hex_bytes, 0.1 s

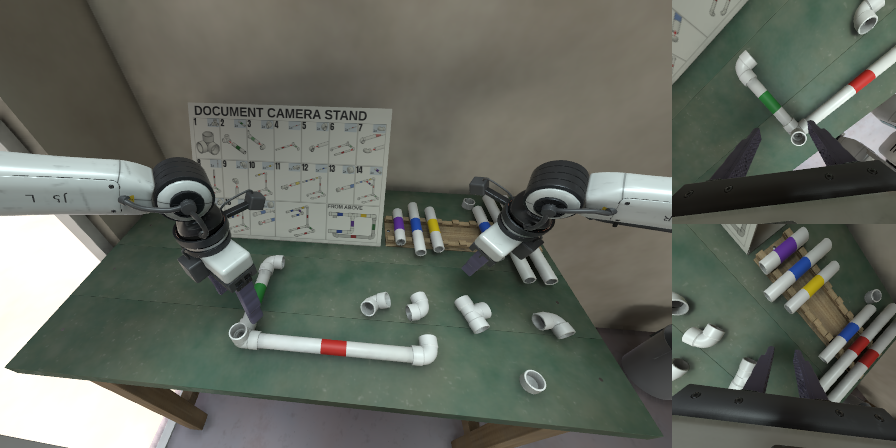R 305 462 356, 5 96 27, 82 -19 54, 36. L -183 450 260, 0 100 0, 79 0 -61, 86. Base. Head -10 44. Camera 538, 0 69 72, 100 0 0

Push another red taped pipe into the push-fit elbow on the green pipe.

8258D782E7E18568C6B788277CD8117FD7FF8F6534800800800800800
